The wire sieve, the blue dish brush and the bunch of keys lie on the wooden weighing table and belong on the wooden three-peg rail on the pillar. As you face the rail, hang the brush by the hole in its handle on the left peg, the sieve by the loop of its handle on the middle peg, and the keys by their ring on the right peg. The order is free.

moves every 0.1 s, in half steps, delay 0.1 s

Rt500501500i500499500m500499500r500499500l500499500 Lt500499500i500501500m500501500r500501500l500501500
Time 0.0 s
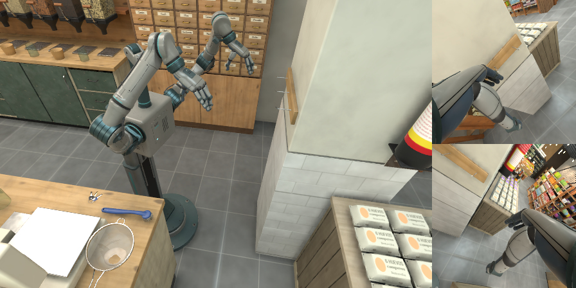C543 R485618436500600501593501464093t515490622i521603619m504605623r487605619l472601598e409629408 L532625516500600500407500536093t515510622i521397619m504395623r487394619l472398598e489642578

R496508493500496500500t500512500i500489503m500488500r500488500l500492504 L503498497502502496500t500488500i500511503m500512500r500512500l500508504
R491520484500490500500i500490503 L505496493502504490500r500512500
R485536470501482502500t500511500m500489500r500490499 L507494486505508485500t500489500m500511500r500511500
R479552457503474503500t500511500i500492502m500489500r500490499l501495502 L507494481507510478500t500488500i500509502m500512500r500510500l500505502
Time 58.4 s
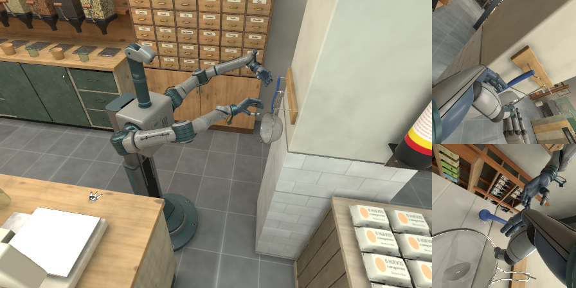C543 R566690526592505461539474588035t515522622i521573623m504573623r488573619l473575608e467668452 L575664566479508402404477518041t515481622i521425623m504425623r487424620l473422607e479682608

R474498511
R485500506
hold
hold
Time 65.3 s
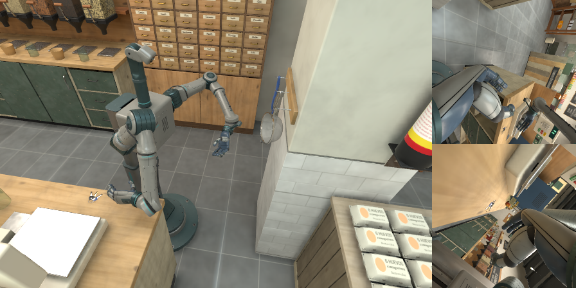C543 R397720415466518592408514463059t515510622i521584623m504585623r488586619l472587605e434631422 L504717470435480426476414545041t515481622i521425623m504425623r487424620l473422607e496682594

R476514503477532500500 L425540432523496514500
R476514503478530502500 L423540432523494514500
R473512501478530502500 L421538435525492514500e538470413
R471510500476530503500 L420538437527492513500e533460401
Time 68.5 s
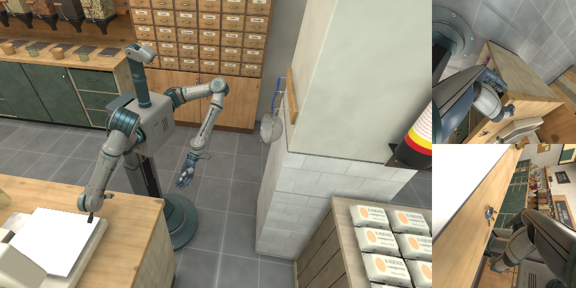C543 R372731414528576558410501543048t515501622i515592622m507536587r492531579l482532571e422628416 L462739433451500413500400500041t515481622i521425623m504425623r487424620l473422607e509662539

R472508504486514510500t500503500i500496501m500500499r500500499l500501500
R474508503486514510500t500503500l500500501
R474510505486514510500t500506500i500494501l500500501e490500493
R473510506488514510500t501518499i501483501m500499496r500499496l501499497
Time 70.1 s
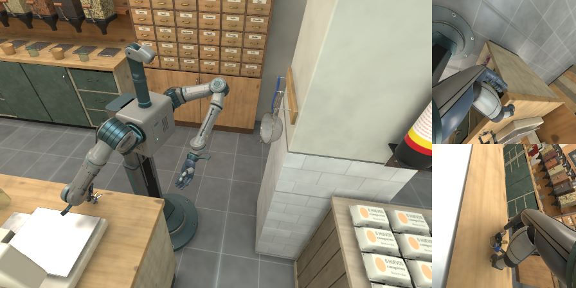C543 R353743415524594524429500571039t515507622i515588622m506536587r492531578l482532570e415633406 L462739433451500413500400500041t515481622i521425623m504425623r487424620l473422607e509662539

Rt502499500
hold
Rt504499501
Rt505499501
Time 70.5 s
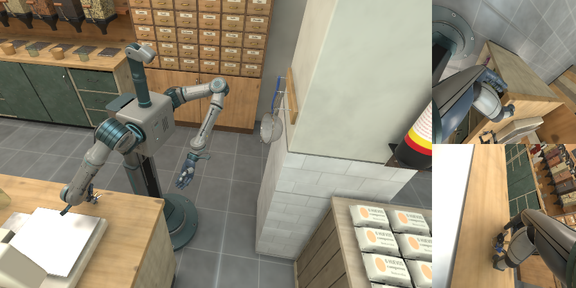C543 R353744415525594522430502571039t512508621i515588622m506536587r492531578l482532570e414633405 L462739433451500413500400500041t515481622i521425623m504425623r487424620l473422607e509662539

R502506501t506499501
R502500499
R499496498t503510501i500488501
Rt502510500
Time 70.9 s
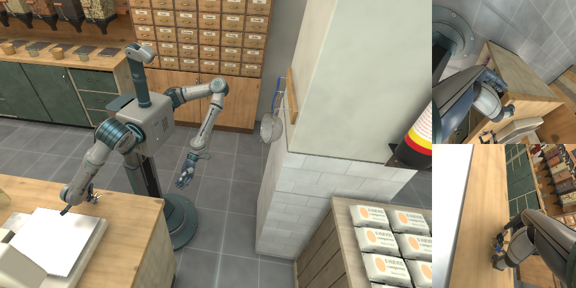C543 R353743415525594522430502571039t514507622i515588622m506536587r492531578l482532570e414633405 L462739433451500413500400500041t515481622i521425623m504425623r487424620l473422607e509662539

Ri500488500
R500500500t501505500
Rt501504500i500496500
Rt500505500i500499500
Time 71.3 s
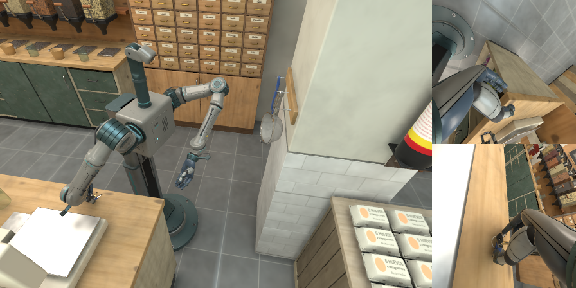C543 R353743415524594523429501571023t515517622i515573623m506536587r492531578l482532570e415633405 L462739433451500413500400500041t515481622i521425623m504425623r487424620l473422607e509662539

Rt500498500i500497500m500500499r500500499
Rt501504499i501492499m500499497r500499497l501499498
Rt501505499m500498496r500499496l501499496
Rt500503499i500497499m500498496r500499496
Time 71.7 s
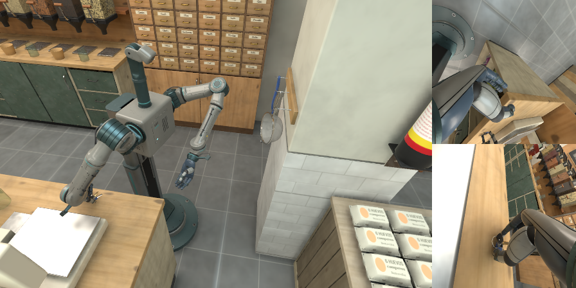C543 R353743415524594523429500571017t515519622i516569623m506536585r492531577l482532569e415633405 L462739433451500413500400500041t515481622i521425623m504425623r487424620l473422607e509662539

Ri500497500m501498496r500499496l501499497
Rm501499496r500499496l501500497
hold
Rt500503500i500496499m500500498r500500497
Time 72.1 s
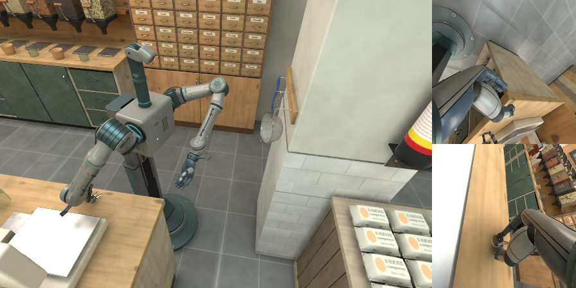C543 R353743415524594523429500571013t515521621i516566623m507534580r492530572l483531564e415633405 L462739433451500413500400500041t515481622i521425623m504425623r487424620l473422607e509662539

Rt500504500i500495499
R508502500i500497499e500496506
R520502497t500502500i500499500l501500501e505494511
R532502495t501500500m500500501r499500501l500500502e514494513
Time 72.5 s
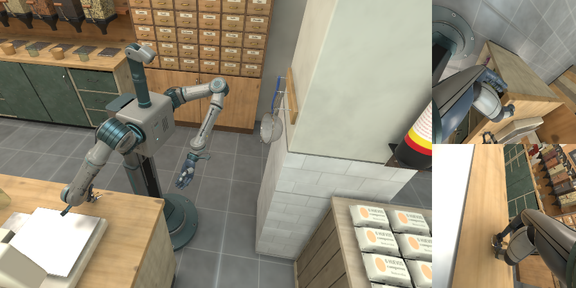C543 R354743415524594523429500571010t515523621i516564622m507534579r492530571l483531563e415633406 L462739433451500413500400500041t515481622i521425623m504425623r487424620l473422607e509662539

R538502494500502500500i500499500m500501502l500500503e518494514
R540502493t500498500m500501503r500501502e519494515
R540502493m500501503r500501502l501501503e517494516
R540502495500502500500i500499500
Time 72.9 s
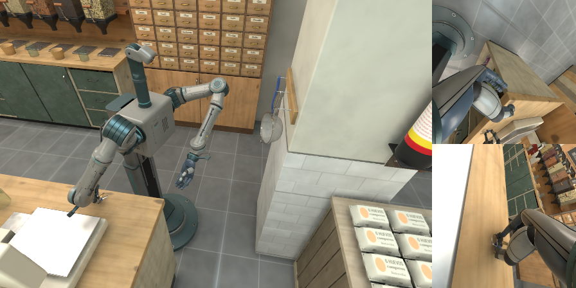C543 R362743413524594523430500571012t515522621i515564622m507535581r492530573l482531566e419631409 L462739433452500413500400500041t515481622i521425623m504425623r487424620l473422607e509662539

R540502495m499501502r500500501l500501502
R540502495t500501501i500507501m499502504r500501503l500501502
R540502493499502498500i499512501l500501502
R536502494i499512500m500501503l500501502
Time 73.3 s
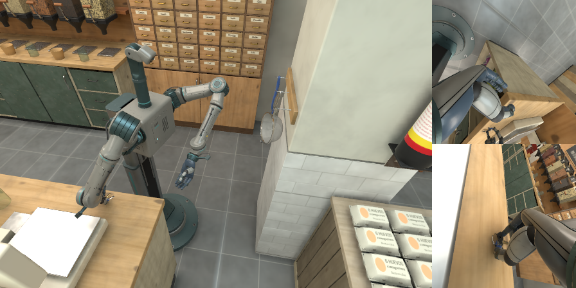C543 R370743412524594523431500572015t515522622i515568623m506536585r492531577l482532568e423630413 L462739433452500413500400500041t515481622i521425623m504425623r487424620l473422607e509662539

R528502496i500508500l500500502
R518502497
Ri500500499
Ri500498499l500500501
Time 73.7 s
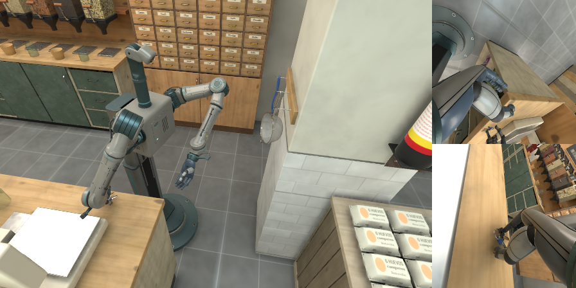C543 R375743411524594523431500572020t515523622i515580623m506537587r492532578l482532570e425630415 L462739433451500413500400500041t515481622i521425623m504425623r487424620l473422607e509662539

R500502500500502500500t500499500i501494499
Ri501493500
Ri501493500
Ri500493500
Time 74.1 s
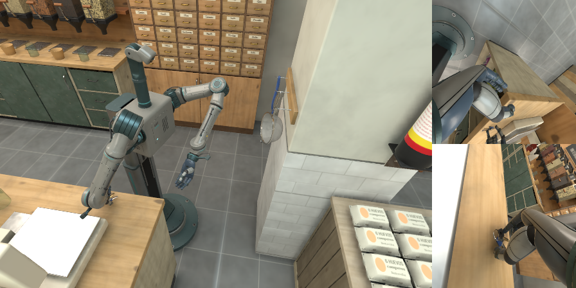C543 R375743412524594523432500573019t515523622i515576623m506537587r492532578l482532570e425630415 L462739433451500413500400500041t515481622i521425623m504425623r487424620l473422607e509662539

hold
hold
Ri501496500
R502502499
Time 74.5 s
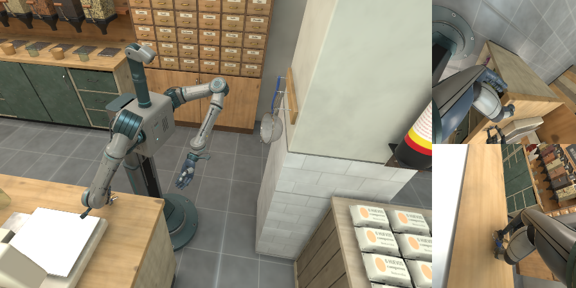C543 R375743412524594523432500573017t515522622i515572623m506537587r492532578l482532570e425630415 L462739433451500413500400500041t515481622i521425623m504425623r487424620l473422607e509662539

hold
hold
hold
R513502496
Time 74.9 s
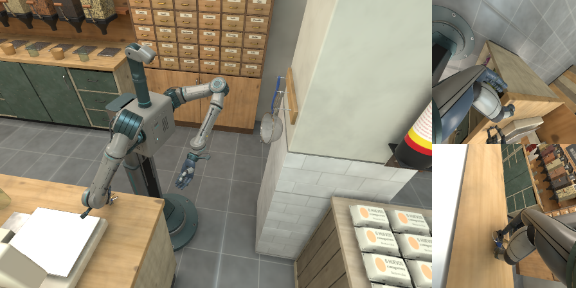C543 R375743412524594523432500573017t515522622i515572623m506537587r492532578l482532570e425630415 L462739433451500413500400500041t515481622i521425623m504425623r487424620l473422607e509662539

R529504492i500498500
R541504491e504494513
R547504491
R547504491
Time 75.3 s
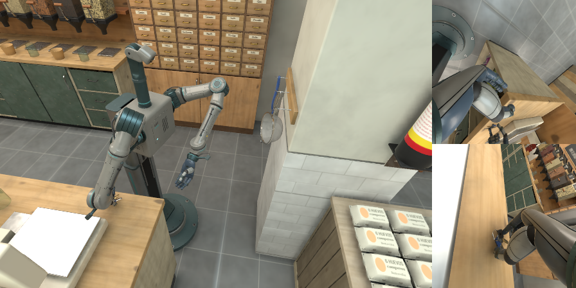C543 R382743410524594523432499573016t515523622i515571623m506537587r492532578l482532570e427629417 L462739433452500413500400500041t515481622i521425623m504425623r487424620l473422607e509662539

R547502489t500499500
R549502488
R549504490t500499500i500499500
R550504492499502498500
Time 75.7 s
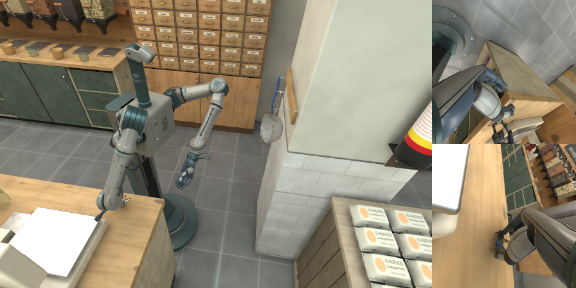C543 R392743409524594523432500573016t515523622i515572623m506537587r492532578l482532570e429629421 L462739433452500413500400500041t515481622i521425623m504425623r487424620l473422607e509662539

R549504490i501499500
R549504490
R550504492
R550504492498502499500
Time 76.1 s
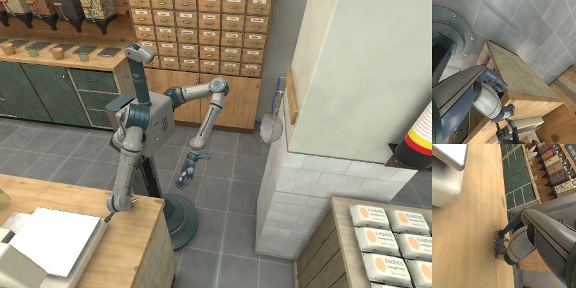C543 R402743407524594523432499573017t515523622i515574623m506537587r492532578l482532570e431628424 L462739433452500413500400500041t515481622i521425623m504425623r487424620l473422607e509662539

R552504492
R552504494i500496500e501498504
R551506496499502498500e501498502
R547506497
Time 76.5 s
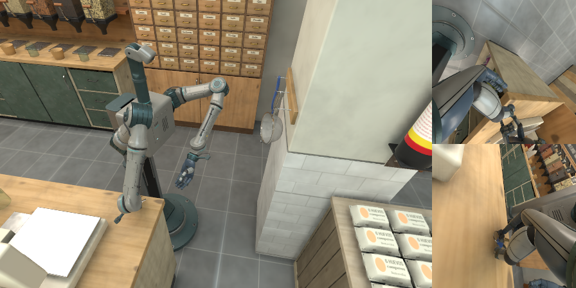C543 R413743406524594523433500574018t515523622i514574623m506537587r492532578l482532570e433628426 L462739433452500413500400500041t515481622i521425623m504425623r487424620l473422607e509662539

R544504502499502498500i501495499
R537506506
R525506508499502498500i501495499e514504513
R514506504i501496500
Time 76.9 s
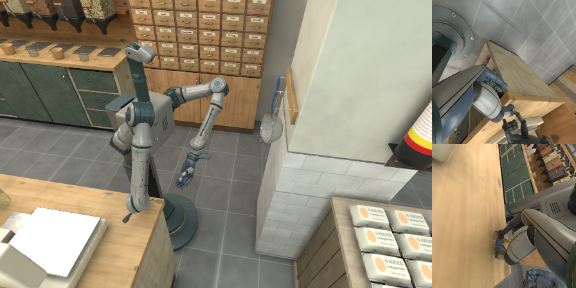C543 R420743407524594522433500574016t515523622i515572623m506537587r492532578l482532570e434628428 L462739433452500413500400500041t515481622i521425623m504425623r487424620l473422607e509662539

R507506502
Ri501498500
hold
Ri501499500
hold
Rt500499501i500500501
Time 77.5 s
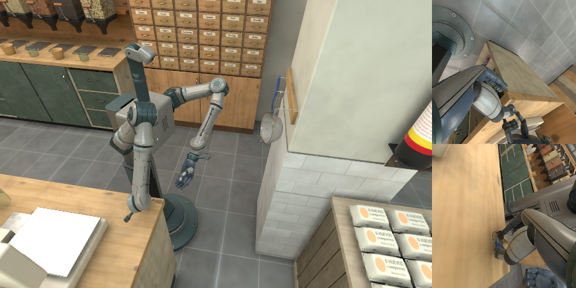C543 R421743408525594523434500575016t515523622i516571623m506537587r492532578l482532570e436629429 L462739433451500413500400500041t515481622i521425623m504425623r487424620l473422607e509662539

R504506507t501499501
R506506513t501498501i500501500
R505506519
R506506521t500499500i500502500
